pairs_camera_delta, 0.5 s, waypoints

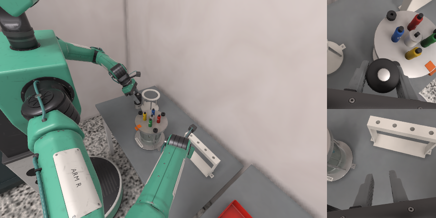R 87 188 738, 17 28 94, 88 39 -27, 28. L -156 -63 976, 46 70 54, -14 66 -74, 45. Base. Camera 895, 12 -73 -67

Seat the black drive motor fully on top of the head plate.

R: position x=+0 y=+0 z=+0 | L: position x=+95 y=+23 z=-94 rotation rx=-0.1 ry=+0.2 rz=-0.2 grip=-12 | base forward=+0 left=+0 turn_left=+0.0
